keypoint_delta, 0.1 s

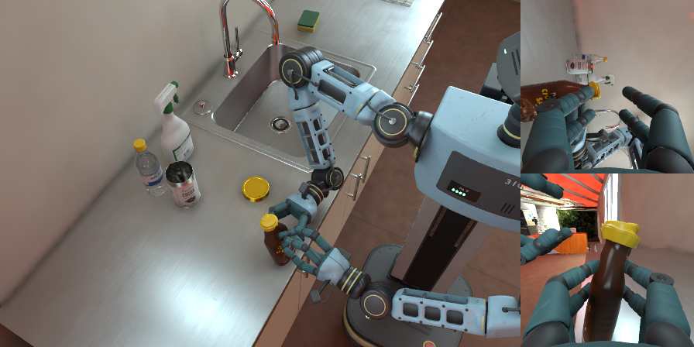R -3 1031 550, -64 0 -77, -77 1 64, 21, tips 20 -15 129, 19 22 132, -19 19 130, -19 -25 131. L 36 947 488, -79 -5 62, 4 -100 -3, 37, tips 19 28 131, 19 -25 130, -19 -25 130, -19 25 130. Camera 1138, -4 81 58, 100 4 0

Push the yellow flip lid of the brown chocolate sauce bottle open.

R501503500489503510512503491t499513494i500471487m500476489r500531488 L499502500501493500500507500t500502501i500496501m500495501r500504501
